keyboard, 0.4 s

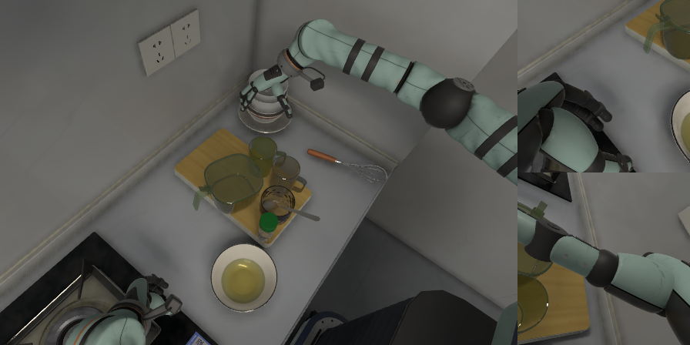R 62 574 554, 1 100 0, -99 1 -14, 74, tips 99 -2 43, 17 89 104, 3 80 105. L -112 632 109, 49 87 7, 62 -29 -73, 40, tips 12 -13 105, 18 -66 105, 3 -65 105. Camera 796, 8 85 53, 100 -9 0

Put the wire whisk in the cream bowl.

R> x14 thumb -72 0 38 index -2 0 0 middle 2 -25 -34
